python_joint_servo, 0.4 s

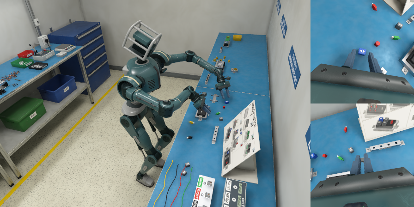R joints 86 16 -98 103 -142 78 89, 533 16 109, 71 8 -70, 12 -99 0, 11. L joints 72 63 -86 80 -67 41 -43, 586 329 48, 48 -48 -73, -70 -72 1, 37. Torso joints 396. Base. Camera 822 -1228 1101, -41 70 -59, 89 46 -6
right.servo_j([1.508, 0.284, -1.714, 1.801, -2.478, 1.357, 1.559])
right.gripper.move(0.011)
left.servo_j([1.251, 1.099, -1.498, 1.392, -1.175, 0.710, -0.743])
left.gripper.move(0.037)
torso.move(0.396)
base.move(0.000, 0.000, 0.000)

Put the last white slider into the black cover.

right.servo_j([1.459, 0.022, -1.704, 1.724, -2.503, 1.509, 1.671])
right.gripper.move(0.008)
left.servo_j([1.250, 1.098, -1.498, 1.392, -1.174, 0.710, -0.743])
